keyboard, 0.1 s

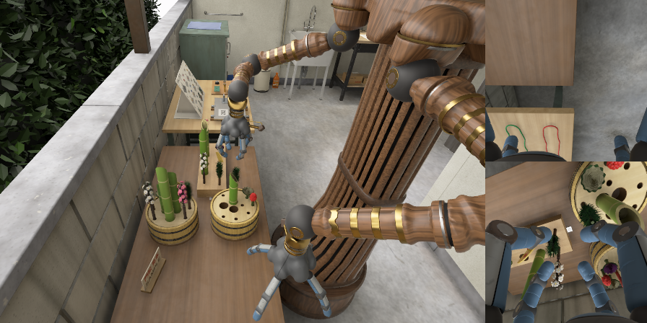R -7 692 957, -3 100 -2, -86 -4 -51, 63, tips 0 -41 179, 41 0 179, 0 41 179, -41 0 179. L 165 777 410, 0 100 1, 65 0 76, 195, tips 0 136 159, 138 0 162, 0 -138 162, -138 0 162. Base. Camera 1004, 3 62 79, 100 -5 0

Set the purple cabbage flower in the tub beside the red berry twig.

R> a5 w22 e2
